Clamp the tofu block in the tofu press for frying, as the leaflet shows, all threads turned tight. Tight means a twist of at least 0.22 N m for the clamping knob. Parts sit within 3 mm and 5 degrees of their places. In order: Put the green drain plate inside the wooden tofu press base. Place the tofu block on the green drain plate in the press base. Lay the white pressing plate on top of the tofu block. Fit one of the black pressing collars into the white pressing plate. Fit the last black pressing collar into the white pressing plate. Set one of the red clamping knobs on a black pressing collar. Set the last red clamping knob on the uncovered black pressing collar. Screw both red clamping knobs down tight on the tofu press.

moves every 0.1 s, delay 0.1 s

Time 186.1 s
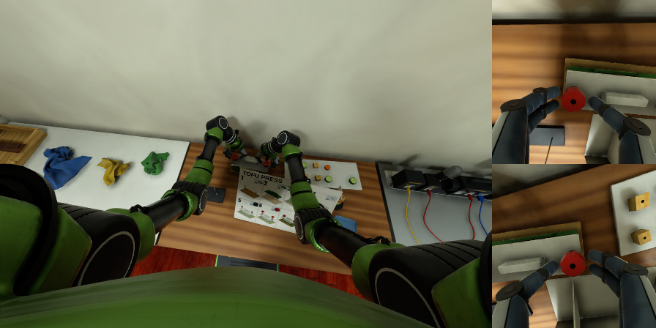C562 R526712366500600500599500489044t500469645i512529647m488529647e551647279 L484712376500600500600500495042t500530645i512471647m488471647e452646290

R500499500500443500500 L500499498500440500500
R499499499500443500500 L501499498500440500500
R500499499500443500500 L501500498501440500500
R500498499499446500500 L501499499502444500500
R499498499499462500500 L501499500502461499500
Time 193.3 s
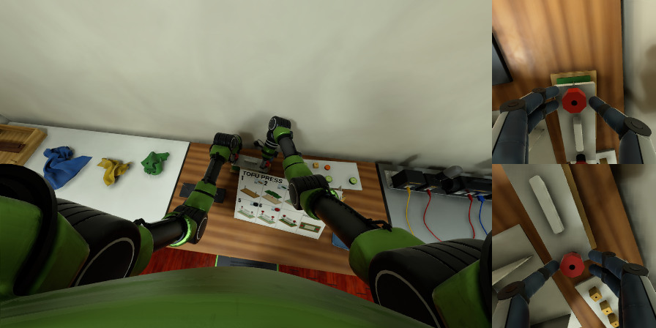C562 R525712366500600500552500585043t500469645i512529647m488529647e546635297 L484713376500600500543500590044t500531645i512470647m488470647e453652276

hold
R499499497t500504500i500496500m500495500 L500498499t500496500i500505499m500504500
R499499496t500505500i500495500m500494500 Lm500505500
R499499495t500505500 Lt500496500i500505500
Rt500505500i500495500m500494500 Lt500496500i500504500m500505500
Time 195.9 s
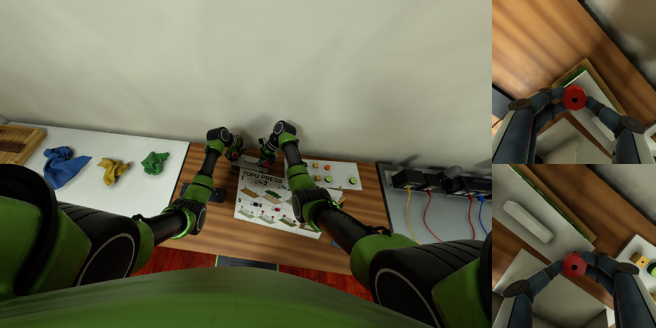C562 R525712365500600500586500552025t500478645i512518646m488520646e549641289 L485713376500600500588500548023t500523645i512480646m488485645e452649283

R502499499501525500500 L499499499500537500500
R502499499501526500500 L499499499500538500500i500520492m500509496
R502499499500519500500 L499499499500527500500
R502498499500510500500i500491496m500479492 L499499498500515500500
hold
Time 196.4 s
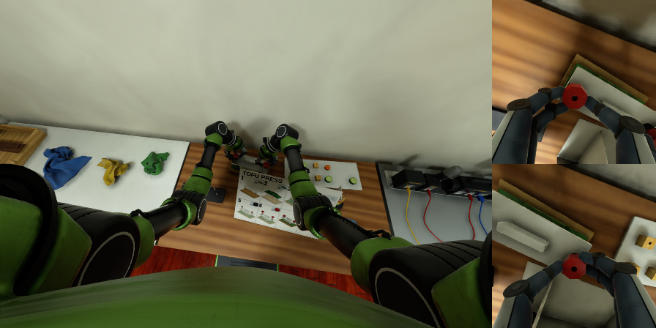C562 R525712365500600499597500523024t500478645i512515645m488521646e550644283 L485713376500600500600500505023t500523644i512479646m488487645e452646290

hold
hold
L498499498499501500500t500488496i500512497m500503499
Lt500500499i500501500m500499500
Lt500501500i500499500m500498500
Lt500502500i500497500m500497500
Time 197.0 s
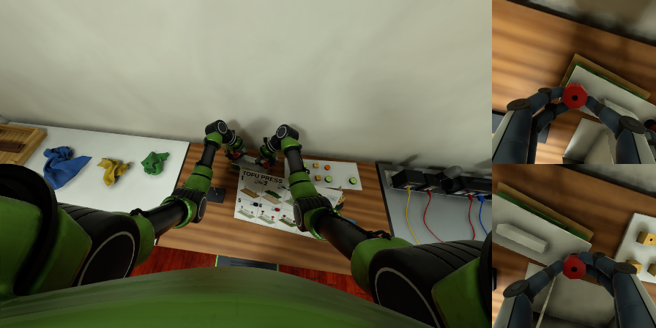C562 R525712364500600500597500523024t500478645i512515645m488521646e550645283 L485712376500600500600500503025t500525645i512478647m488487645e452646290

L501500501500499500500t500502500i500496500m500496500
L503500504500494500500t500506500i500493500m500488501
L503499504500478500500t500507500m500487501
L502499502500460500500t500505501
L501499499501447500500t500500501m500494501
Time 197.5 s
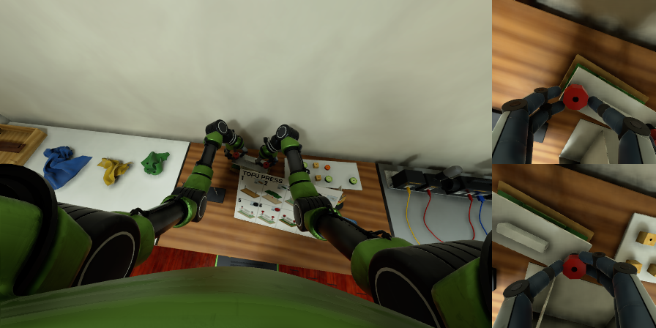C562 R525712364500600500597500522024t500478644i512515645m488521646e550645283 L485713377500600499598500518041t500531645i512471647m488475646e452647288

L501498498501443500500m500497501
R502499500 L501498498501442500500t500498500
L502498499501445500500m500499500
L502499500501462500500
L502499500501481500500
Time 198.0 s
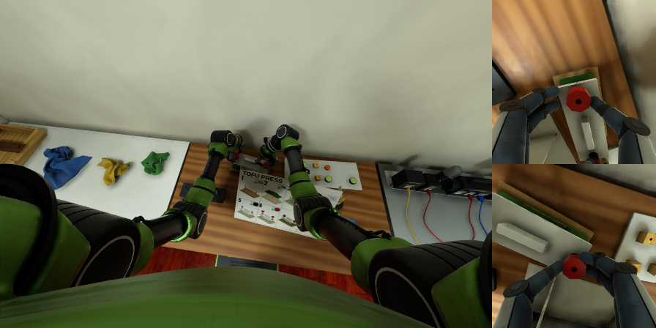C562 R525712365500600500598500522024t500478644i512516645m488521646e551645283 L485712377500600500551500586043t500531646i512470647m488471647e453651279

hold
hold
hold
L500499501t500496500i500504500m500504500
L501499504t500495500i500505500m500505500
Lt500495500i500505500
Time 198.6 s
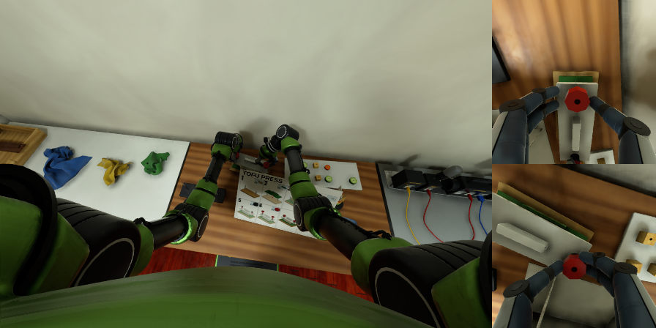C562 R525712365500600500598500522024t500478644i512516645m488521646e551645283 L485712378500600500542500591040t500529646i512472647m488472646e453651279

Lt500501500i500505500m500505500
Li500505500m500504500
Li500505500m500504500
Li500505500m500504500
Li500501500m500504500
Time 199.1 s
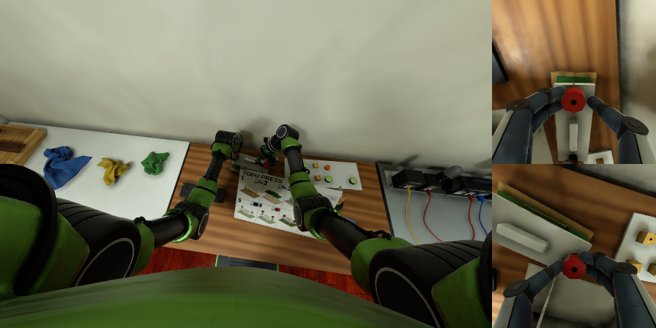C562 R525712365500600500598500522024t500478644i512516645m488521646e551645283 L485712379500600500542500591033t500529646i512479647m488479646e454651280

L500499499500502500500m500505500
L500499500500506500500t500494499i500505499m500503499
L501499500500516500500t500485495i500512496m500509496
L501499500500525500500t500477492i500518494m500516494
L500499499500532500500t500478491i500519492m500517493
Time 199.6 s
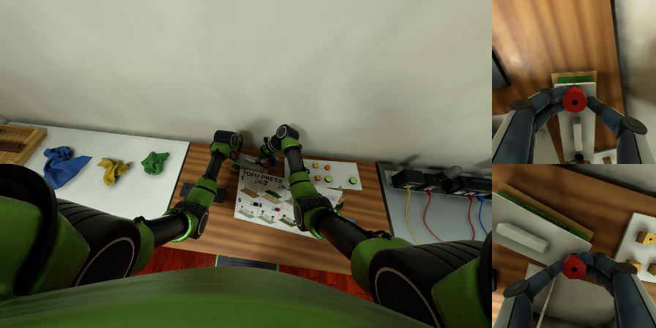C562 R525712365500600500598500522024t500478644i512516645m488521646e550645283 L486713379500600500557500582026t500524644i512481646m488483645e453650281

L500499499500532500500t500478492i500520492m500516494
L500499499501523499500i500521492
Lm500513495
L499498498500505500500
hold
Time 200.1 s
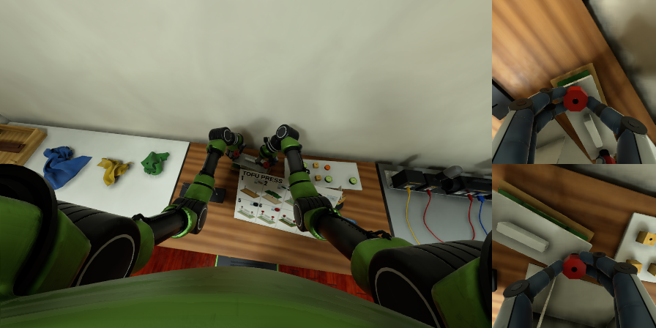C562 R525712365500600500598500521024t500478644i512516645m488521646e550645283 L486713379500600500578499563025t500525644i512481646m488486645e452649283

Rm500478491
Rt500518494i500494498m500483494 Lt500483494i500516494m500509497
Rt500506498i500498499m500494498 L499499498500501500500t500494498i500506498m500503499
Rt500499500i500501500m500501500 Lt500501500i500499500m500499500
Rt500498500i500502500m500502500 Lt500502500i500498500m500498500
R501497499t500497500i500503500m500503500 L499496499t500503500i500497500m500496500
R501485499t500497500i500505500m500504500 L499485499t500503500i500496500m500495500
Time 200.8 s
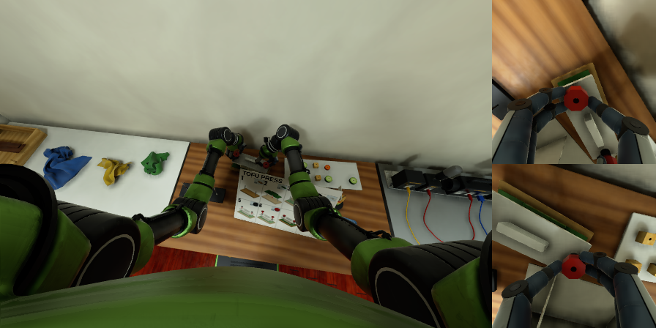C562 R525712365500600500598500521028t500475645i512517645m488522647e550645283 L485712379500600500578500562030t500528645i512479647m488484645e452649283

R501473499501500500500t500488500i500516501m500512500 L499472499501501500500t500512500i500486500m500480500
R504469496506500501500t500484500i500518501m500514500 L494466497506501502500t500514501i500485500m500475500
R508472492511499503500t500489500i500515501 L488467495512501504500t500509501m500482501
R514474487516499504500t500496500i500509500 L481467491516501507500t500502501m500492501
R518473484519499505500 L476465490519501508500
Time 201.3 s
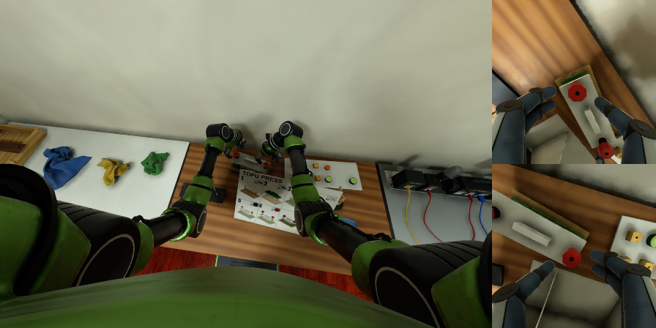C562 R527702364498600509598500522058t500460645i512535647m488536647e552649274 L483701378497600509579496561061t500541645i512464647m488461646e451652275

R522471480521500505500 L471463489520500509500m500501500
R524470478521500504500 L468462488519500511500
R527467474521500504500 L465461486518499513500
R530464471520500504500 L463459486516498515500
R533463467518500504500 L463460485514498516500
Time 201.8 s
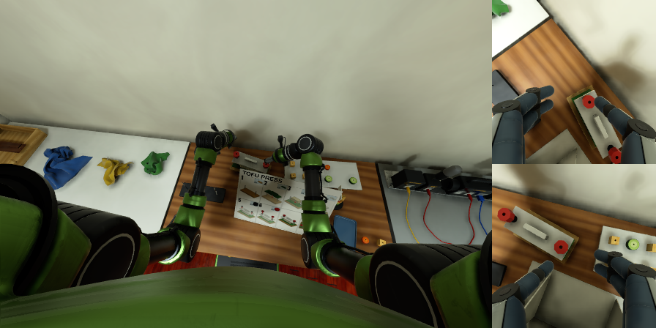C562 R537688356491591539597500522060t500461645i512538646m488538646e555655251 L468684374482591538580492559060t500539646i512463647m488462646e447655259

R534462465516501503500 L466461485512497516500
R533464465514501503500 L471467486510497514500
R530467466511501502500 L477473489508497512500
R525473470509500501500 L485484493
R519479476507500501500
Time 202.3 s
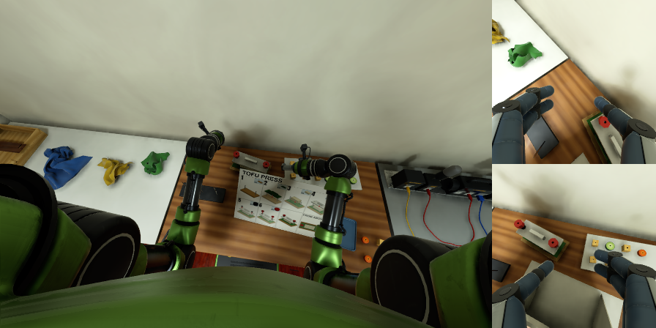C562 R552672342487579559598500521060t500461645i512538646m488538646e552655233 L454668369462577551579499561060t500539646i512463647m488462646e445656251

R512487485
hold
hold
hold
hold
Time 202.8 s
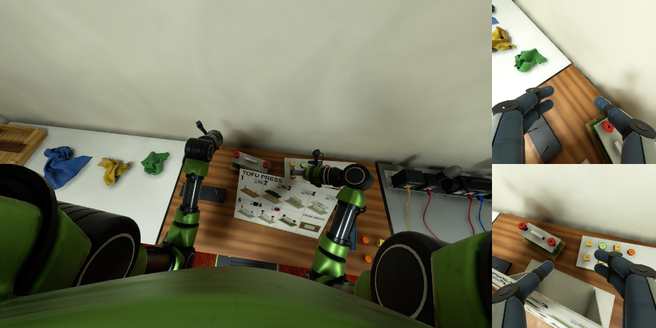C562 R556667337486576563598500522060t500461645i512538646m488538646e551655230 L454668369461577551579500562060t500539646i512463647m488462646e445656251

hold
hold
L500499499
hold
hold
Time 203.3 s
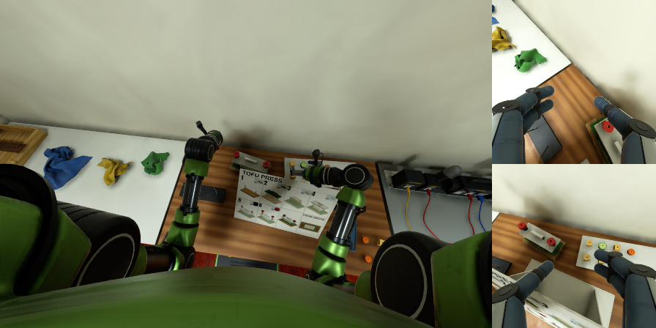C562 R556667337486577563598500522060t500461645i512538646m488538646e551655230 L454668369461577551579500562060t500539646i512463647m488462646e445656251

hold
hold
hold
hold
hold
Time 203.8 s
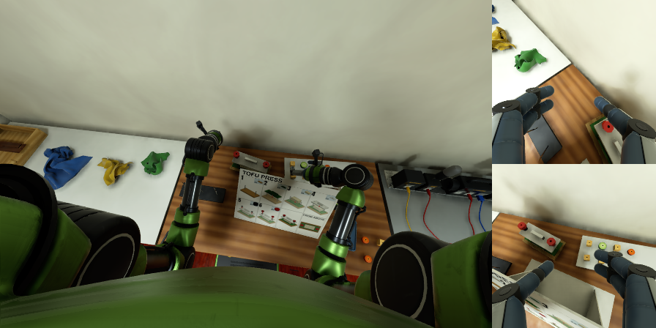C562 R556667337486577563598500522060t500461645i512538646m488538646e551655230 L454668369461577551579500562060t500539646i512463647m488462646e445656251

done
